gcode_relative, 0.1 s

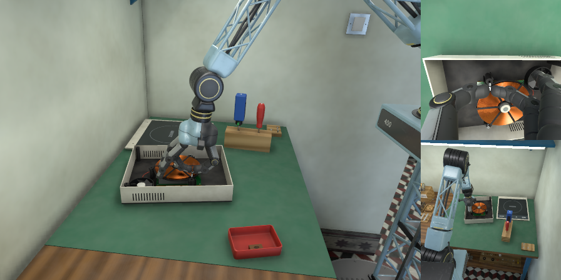R 741 -32 79, 12 1 -99, 99 8 12, 1, tips 0 -14 158, 30 94 176, 0 10 160, -30 95 176. Base. Camera 685 741 557, 0 -90 -43, -100 -2 4

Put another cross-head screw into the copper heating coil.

G91 G1 X0.1 Y-0.6 Z-1.1 A0.0 B0.0 C0.0 S0.0
